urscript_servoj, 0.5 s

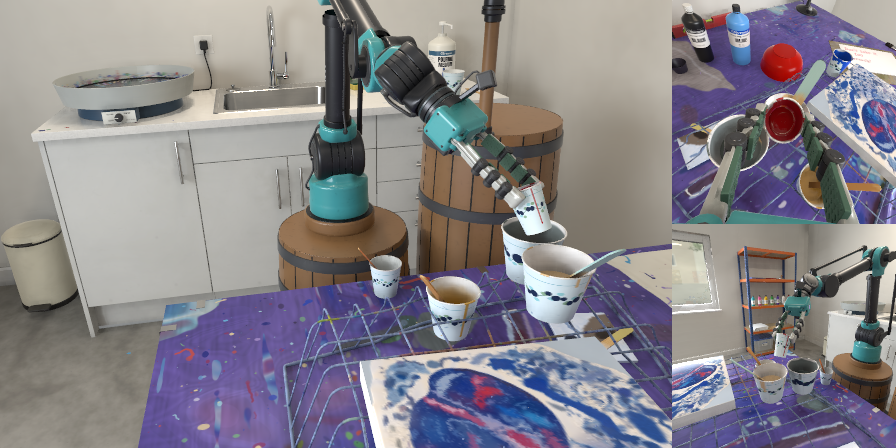R joints -92 10 110 39 46 131, 64 683 358, -48 67 -56, 81 58 -1, 44. Camera 442 1366 651, -14 -90 -42, -98 17 -4
servoj([-1.6124, 0.1802, 1.9230, 0.6866, 0.8032, 2.2821])
rq_move(158)

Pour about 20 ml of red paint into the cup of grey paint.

servoj([-1.6809, 0.1578, 2.0713, 0.8751, 0.6706, 2.1509])
rq_move(164)
